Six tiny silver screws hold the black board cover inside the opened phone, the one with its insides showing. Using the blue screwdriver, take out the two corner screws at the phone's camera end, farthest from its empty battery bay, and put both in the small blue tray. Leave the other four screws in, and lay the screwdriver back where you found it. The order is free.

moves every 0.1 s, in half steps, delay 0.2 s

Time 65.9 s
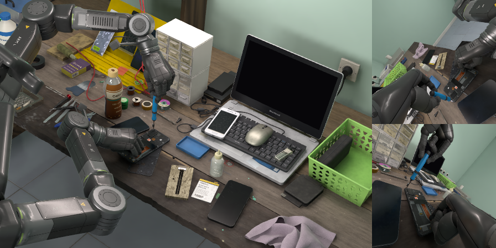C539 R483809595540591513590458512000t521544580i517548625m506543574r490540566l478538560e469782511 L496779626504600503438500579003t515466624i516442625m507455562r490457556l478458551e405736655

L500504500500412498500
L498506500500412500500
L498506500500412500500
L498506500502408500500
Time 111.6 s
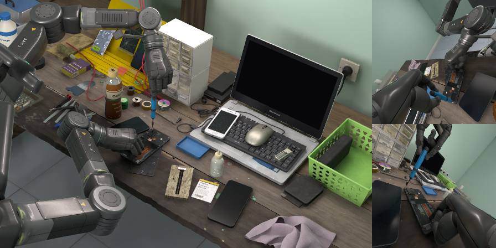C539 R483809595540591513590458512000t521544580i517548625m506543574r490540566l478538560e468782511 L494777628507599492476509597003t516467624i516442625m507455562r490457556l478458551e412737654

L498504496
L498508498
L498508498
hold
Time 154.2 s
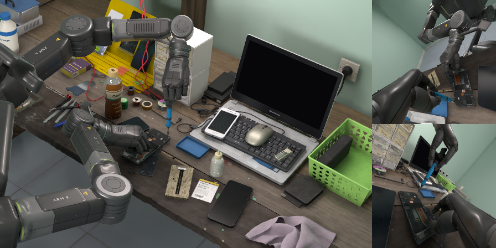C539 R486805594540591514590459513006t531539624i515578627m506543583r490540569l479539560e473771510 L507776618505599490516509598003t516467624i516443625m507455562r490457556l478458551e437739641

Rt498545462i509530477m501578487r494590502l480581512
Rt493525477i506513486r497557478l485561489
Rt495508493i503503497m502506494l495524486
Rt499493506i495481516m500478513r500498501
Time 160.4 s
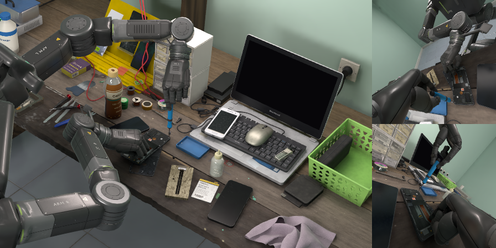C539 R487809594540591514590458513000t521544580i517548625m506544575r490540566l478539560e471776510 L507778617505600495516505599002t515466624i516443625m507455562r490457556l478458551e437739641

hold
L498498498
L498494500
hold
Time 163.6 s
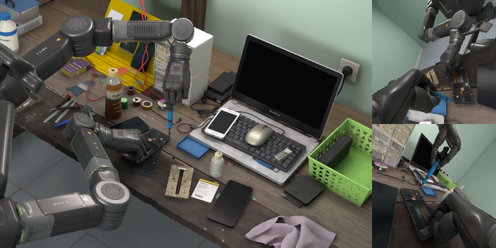C539 R487809594540591514590458513000t521544580i517546624m506544575r490540566l478539560e471776510 L507778617505600495516505599002t516466624i516442625m507455562r490457556l478458551e437739641

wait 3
Ri500500499 L498500498
L496496498
Ri500499499
Ri499504502
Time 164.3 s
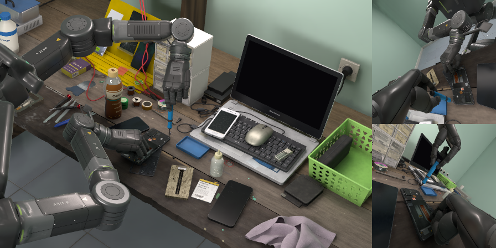C539 R487809594540591514590459513000t521544580i517549625m506544575r490540566l478539560e471776510 L507778617505600495516505599002t516466624i516442625m507455562r490457556l478458551e437739640

Ri500499500 L498498498
Ri500498500
Ri500496499
Ri500497499
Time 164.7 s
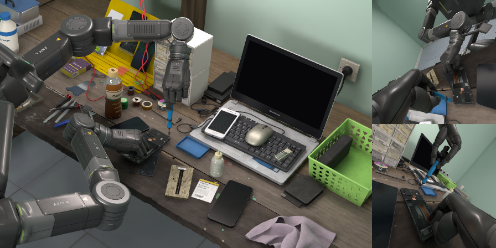C539 R487809594540591514590458513000t521544580i517552626m506544575r490540566l478539560e471776510 L507778617504600495516505599002t516466624i516442625m507455562r490457556l478458551e437739641

Ri500497499
hold
L498504498
L498506498
L498508498
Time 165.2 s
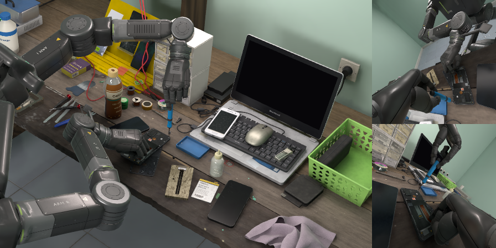C539 R487809594540591514590458513000t521544580i517548625m506544575r490540566l478539560e471776510 L507778617505600495516505599002t516466624i516442625m507455562r490457556l478458551e437739641

hold
Lt502477491
hold
hold
L498506498
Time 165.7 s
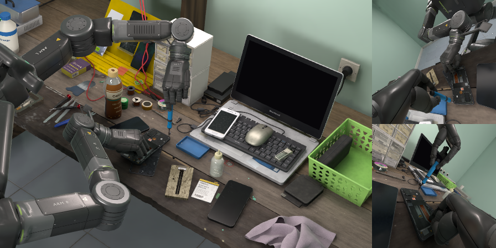C539 R487809594540591514590458513000t521544580i517547624m506544575r490540566l478539560e471776510 L507778617505600495516505599002t516466624i516442625m507455562r490457556l478458551e437739641

L498508498
L498510498
L498512498
L498514498
L498516500
L498516500
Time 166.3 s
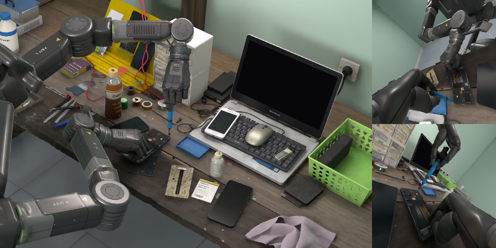C539 R486809594540591514590458512000t521544580i517547624m506544575r490540566l478539560e471776510 L507779617505600494516505599002t515466624i516442625m507455562r490457556l478458551e437739641

hold
Ri499500500 L500516500
Ri499500500
Ri499500500 L498516500500498502500
Ri500499500 L498516500500484502500
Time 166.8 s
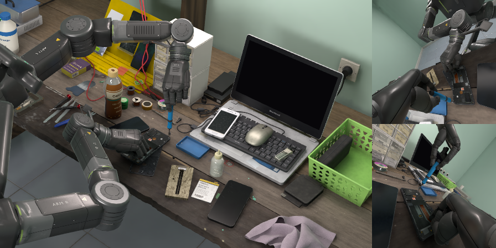C539 R486809594540591514590458512000t521544580i517548625m506544575r490540566l478539560e471776510 L507779617505600494516505599002t515465624i516442625m507455562r490457556l478458551e437739641

L498516500502468502500
L498516500502462502500
L498516498500460500500t505478491
L498516500500460500500
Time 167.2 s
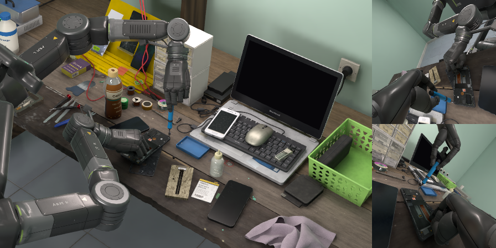C539 R486809594540591514590458512000t521544580i517548625m506544575r490540566l478539560e471776510 L508779617505600495501505600002t513465623i516442625m507455562r490457556l478458551e434739643

L498516500502462502500
L498516500502474502500t508478491
hold
Lt510477491
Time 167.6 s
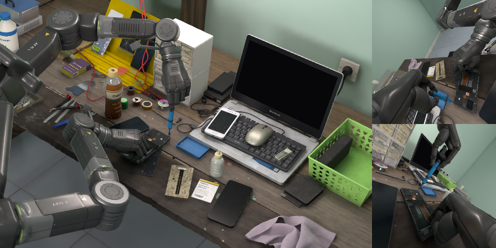C539 R486809594540591514590458512000t521544580i517548625m506544575r490540566l478539560e471776510 L508779617507600497474505597002t511465623i516443625m507455562r490457556l478458551e426738648

hold
hold
hold
L498518500500484502500
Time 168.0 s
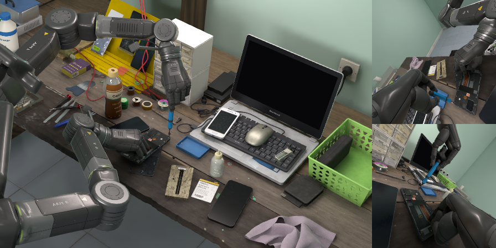C539 R486809594540591514590458512000t521544580i517548625m506544575r490540566l478539560e471776510 L508779617507600497472505596002t513466623i516443625m507455562r490457556l478458551e425738648

L498518502500468502500
L496518502502460500500
L498518502502458500500
L498518502502460502500
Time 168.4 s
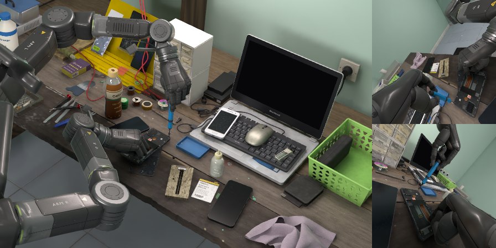C539 R486809594540591514590458512000t521544580i517548625m506544575r490540566l478539560e471776510 L508779617507600498459505591002t513466623i516443625m507455562r490457556l478458551e423738650

L498518502500462502500
L498518500500476502500
hold
hold
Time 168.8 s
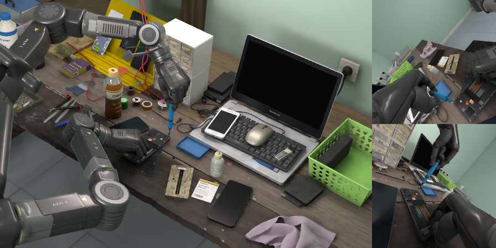C539 R486809594540591514590458512000t521544580i517548625m506544575r490540566l478539560e471776510 L508779617508600500435505576002t515466623i516443625m507455562r490457556l478458551e416737652

hold
L496518502500484502500
L494516502500468500500
L492512500500458500500e472498509
L494510500500452500500e472494507
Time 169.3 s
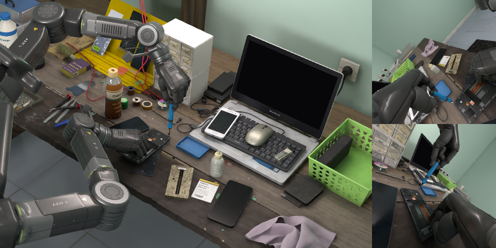C539 R487809594540591514590458512000t521544580i517548625m506544575r490540566l478539560e471776510 L508779617508600500431505573002t515466623i516443625m507455562r490457556l478458551e415736653

L496508500502444498500e478486503
L496506498502436498500t507477491i504521491e484478499
Ri500499499 L494506496502428498500
L496506494502424498500
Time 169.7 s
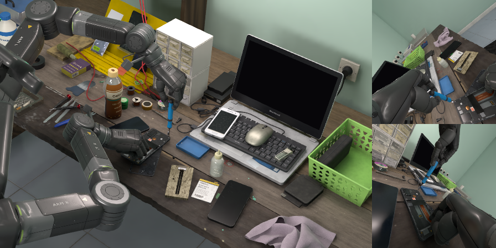C539 R487809594540591514590459513000t521544580i517548624m506544575r490540566l478539560e472776510 L508779618509600503411507545002t516466624i516443625m507455562r490457556l478458551e409734654

Ri500498499 L498506494502420500500t502477491
Ri500499500 L500506496502412500500e545458468
L502506498502404500500
Ri500498499 L502506498502400500500
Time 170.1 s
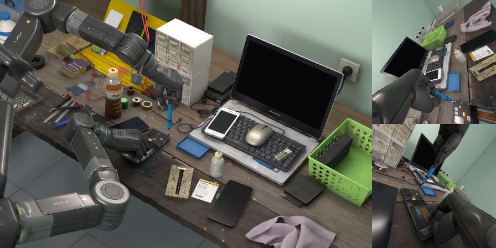C539 R487809594540591514590458513000t521544580i517547624m506544575r490540566l478539560e471776510 L507779618507599508401507493002t520466624i516443625m507455562r490457556l478458551e411726651

Ri501496498 L502506498502398500500
L502506498504398500500e587492438
L502506498504400500500t500477491i504522490
Ri500498500 L500506500502412500500e574514445
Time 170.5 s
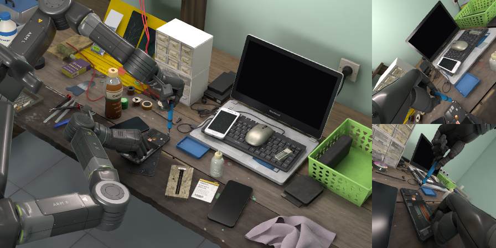C539 R487809594540591514590458512000t521544580i518545623m506544575r490540566l478539560e471776510 L508779618500599510429508430002t519466624i516443625m507455562r490457556l478458551e425717639

L500504498502420500500e567550467
Ri500497499 L498504498502444502500e548564490
Ri500499499 L498506500502474502500
hold
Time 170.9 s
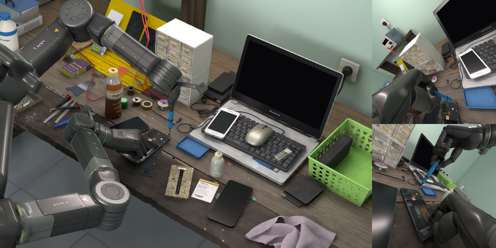C539 R487809594540591514590458513000t521544580i518543623m506544575r490540566l478539560e471776510 L508779618494599510487509401002t518466624i518442625m507455562r490457556l478458551e441722629

Ri500501500
L498504498500500500500
L498500496
L498494496500502500500
Ri500499500 L498492496500532500500e475480515
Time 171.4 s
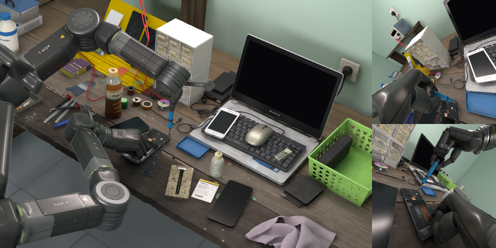C539 R486809594540591514590458513000t521544580i518543622m506544575r490540566l478539560e471776510 L508779618492599510499509400002t517466624i518442626m507455562r490457556l478458551e444726629

L496494498500576500500e442476545
L492498498500604500500
Ri500500499 L492500498500610500500
L496502498500612500500
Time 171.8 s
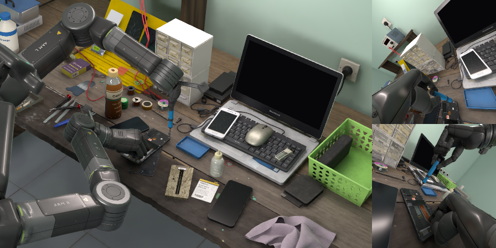C539 R487809594540591514590459513000t521544580i518542622m506544575r490540566l478539560e471776510 L508778618495599511473509404002t517466624i518442626m507455562r490457556l478458551e438723633

L496502496498612498500e405548572
Ri500501500 L496500498498606498500
Ri499501501 L496500500500598498500e428532539
L498500500500590498500
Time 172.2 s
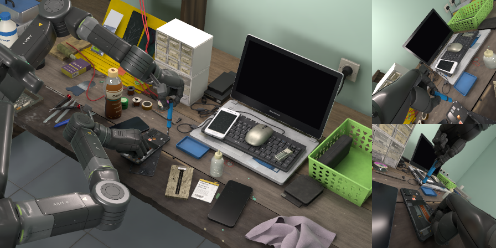C539 R487809594540591514590458512000t521544580i518543622m506544575r490540566l478539560e471776510 L507778618504599511412508454002t517466624i518442626m507455562r490457556l478458551e420728648

Ri500499500 L498500500498584498500
Ri501496498 L498500502498578500500
Ri501496498 L500500502498578500500
Ri501496498 L500500500498578498500
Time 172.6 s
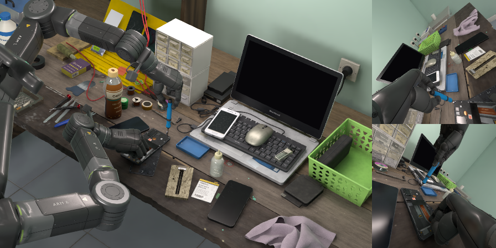C539 R486809594540591514590459513000t521544580i518543622m506544575r490540566l478539560e472776510 L507778618510599507402508519002t517466624i518442626m507455562r490457556l478458551e408734654

L500500500498578498500
Ri500496498e498500502 L498500500500586498500e551522488
L498500500500598500500
L500502500500606500500e598500455
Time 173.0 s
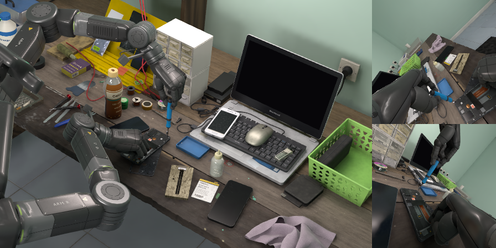C539 R487809594540591514590458512000t521544580i519541621m506544575r490540566l478539560e472776510 L507778618512599499428509569002t517466624i518442626m507455562r490457556l478458551e411738654

L502500498500610500500
L500500496500590500500
L498500496500548500500
L496500498
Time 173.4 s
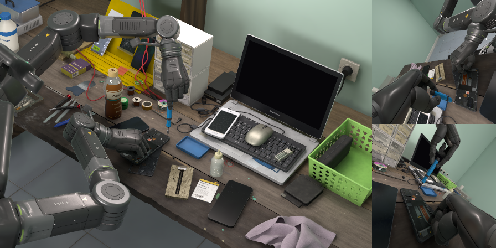C539 R487809594540591514590458512000t521544580i519539620m506544575r490540566l478539560e471776509 L507778618509599491495509599002t517466624i518442626m507455562r490457556l478458551e430740646

hold
hold
L502502496
L502504496
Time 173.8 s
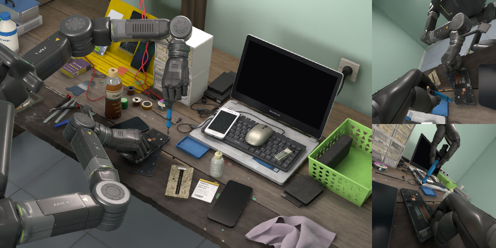C539 R487809594540591514590458512000t521544580i519539620m506544575r490540566l478539560e471776510 L507777618507599489516510598002t517466624i518442626m507455562r490457556l478458551e436740642

L500504496
R498502498 L498504498
L498506498
L498508498
